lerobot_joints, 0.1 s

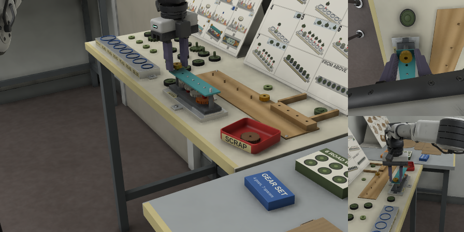R joints -76 110 94 115 73 77 -153, 661 135 79, 0 -1 -100, 89 45 0, 34. Torso joints 567. Camera 478 -1053 508, 13 89 -43, 98 -17 -6
{"j1.pos": -76.1, "j2.pos": 110.0, "j3.pos": 94.3, "j4.pos": 115.2, "j5.pos": 73.1, "j6.pos": 77.5, "j7.pos": -153.3, "grip.pos": 31, "t1.pos": 566.9}

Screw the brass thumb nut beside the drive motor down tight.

{"j1.pos": -76.1, "j2.pos": 110.8, "j3.pos": 94.8, "j4.pos": 115.3, "j5.pos": 72.6, "j6.pos": 76.7, "j7.pos": -159.6, "grip.pos": 13, "t1.pos": 566.9}
